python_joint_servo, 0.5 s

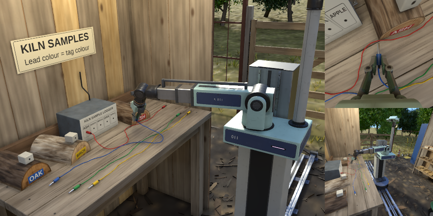R joints 78 88 64 86 -19 -67 43, 133 -693 944, -21 -43 -88, -90 44 0, 13. Torso joints 671. Base. Camera 1427 409 1680, -76 -53 -37, -56 83 -4
arm.servo_j([1.354, 1.544, 0.064, 0.086, -0.332, -1.163, 0.743])
arm.gripper.move(0.013)
torso.move(0.671)
base.move(0.000, 0.000, 0.000)

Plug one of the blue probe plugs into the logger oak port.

arm.servo_j([1.304, 1.530, 0.089, 0.109, -0.183, -1.067, 0.387])
arm.gripper.move(0.000)
